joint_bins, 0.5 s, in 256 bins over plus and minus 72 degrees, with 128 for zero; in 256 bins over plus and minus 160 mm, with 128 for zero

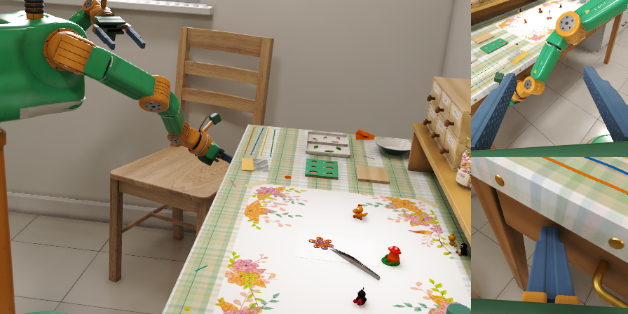R joints 65 7 -123 45 11 -47 -58, 577 -148 51, 83 -21 -51, -25 -97 0, 0. L joints 43 48 -8 105 -55 88 -40, 330 87 374, -2 -95 -31, -100 1 2, 80. Torso joints 671. Camera -450 -1423 643, 58 74 -33, 80 -60 6

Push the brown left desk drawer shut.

137 139 129 174 128 98 130 172 126 129 130 129 129 128 128 255 128
